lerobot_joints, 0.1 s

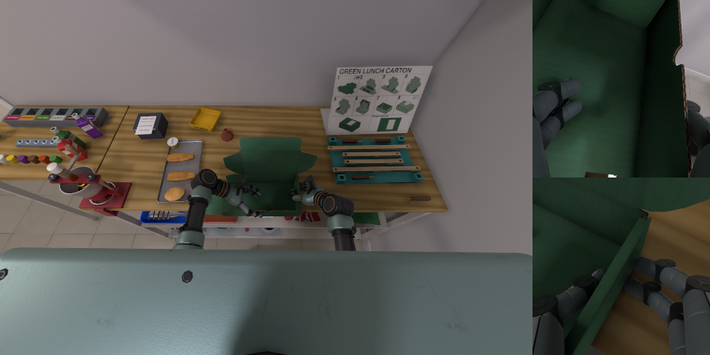R joints -19 -6 108 22 -54 47, 443 -129 45, 58 36 -73, 52 -85 0, 18, tips 0 -20 144, 12 20 145, -12 10 146. L joints -2 -4 87 46 -92 14, 378 36 38, -10 -76 -64, -95 -12 29, 81, tips 0 51 146, 12 -46 147, -12 -47 146. Torso joints 817. Base. Head 1 62. Camera 115 1 760, 47 0 -88, 1 -100 0
{"right_j1.pos": -19.3, "right_j2.pos": -5.7, "right_j3.pos": 107.8, "right_j4.pos": 22.2, "right_j5.pos": -53.8, "right_j6.pos": 47.2, "right_grip.pos": 14, "right_thumb_x.pos": 0.0, "right_thumb_y.pos": -19.6, "right_thumb_z.pos": 143.9, "right_index_x.pos": 11.5, "right_index_y.pos": 19.9, "right_index_z.pos": 145.2, "right_middle_x.pos": -11.5, "right_middle_y.pos": 10.2, "right_middle_z.pos": 145.7, "left_j1.pos": -1.9, "left_j2.pos": -3.7, "left_j3.pos": 87.0, "left_j4.pos": 45.8, "left_j5.pos": -92.3, "left_j6.pos": 13.6, "left_grip.pos": 64, "left_thumb_x.pos": 0.0, "left_thumb_y.pos": 51.3, "left_thumb_z.pos": 145.7, "left_index_x.pos": 11.5, "left_index_y.pos": -46.2, "left_index_z.pos": 146.5, "left_middle_x.pos": -11.5, "left_middle_y.pos": -47.3, "left_middle_z.pos": 145.7, "t1.pos": 817.2, "forward.pos": 0.0, "left.pos": 0.0, "turn_left.pos": 0.0, "pan.pos": 0.6, "tilt.pos": 61.9}

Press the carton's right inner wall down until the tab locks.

{"right_j1.pos": -19.3, "right_j2.pos": -5.7, "right_j3.pos": 108.8, "right_j4.pos": 21.9, "right_j5.pos": -54.8, "right_j6.pos": 47.5, "right_grip.pos": 31, "right_thumb_x.pos": 0.0, "right_thumb_y.pos": -29.9, "right_thumb_z.pos": 145.0, "right_index_x.pos": 11.5, "right_index_y.pos": 27.0, "right_index_z.pos": 145.8, "right_middle_x.pos": -11.5, "right_middle_y.pos": 26.4, "right_middle_z.pos": 146.8, "left_j1.pos": -1.3, "left_j2.pos": -3.7, "left_j3.pos": 84.5, "left_j4.pos": 45.4, "left_j5.pos": -92.6, "left_j6.pos": 14.1, "left_grip.pos": 64, "left_thumb_x.pos": 0.0, "left_thumb_y.pos": 49.1, "left_thumb_z.pos": 145.0, "left_index_x.pos": 11.5, "left_index_y.pos": -46.6, "left_index_z.pos": 146.5, "left_middle_x.pos": -11.5, "left_middle_y.pos": -49.3, "left_middle_z.pos": 147.0, "t1.pos": 816.9, "forward.pos": 0.0, "left.pos": 0.0, "turn_left.pos": 0.0, "pan.pos": 0.5, "tilt.pos": 61.9}
